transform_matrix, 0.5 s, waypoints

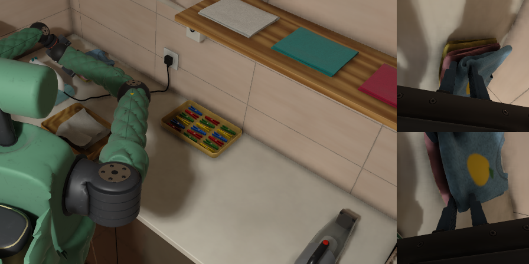R 1004 251 65, 60 -20 -78, 63 -48 61, 23. L 1070 339 64, 34 -53 -78, 63 -48 60, 23. Base. Camera -601 -528 1340, 73 11 -68, 22 -97 8
right matrix: 0.494 0.633 0.597 1.004 0.854 -0.481 -0.197 0.251 0.163 0.607 -0.778 0.065; gripper: 0.023
left matrix: 0.695 0.634 0.339 1.070 0.698 -0.482 -0.530 0.339 -0.173 0.605 -0.778 0.064; gripper: 0.023
base: 0.000 0.000 0.000

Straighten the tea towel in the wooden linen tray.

right matrix: 0.463 0.695 0.551 0.981 0.846 -0.531 -0.041 0.245 0.264 0.485 -0.834 0.096
left matrix: 0.628 0.709 0.319 1.058 0.776 -0.540 -0.326 0.347 -0.059 0.453 -0.890 0.095
